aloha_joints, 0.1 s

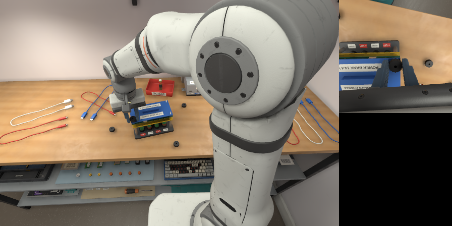R joints -41 10 113 0 57 -157, 394 286 120, 1 1 -100, -30 95 0, 24. Torso joints 372. Base. Camera 2 149 582, 67 -1 -74, -1 -100 0
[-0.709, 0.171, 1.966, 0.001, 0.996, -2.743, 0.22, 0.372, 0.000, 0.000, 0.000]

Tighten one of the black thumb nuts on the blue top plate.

[-0.709, 0.174, 1.963, -0.003, 0.998, -2.217, 0.16, 0.372, 0.000, 0.000, 0.000]
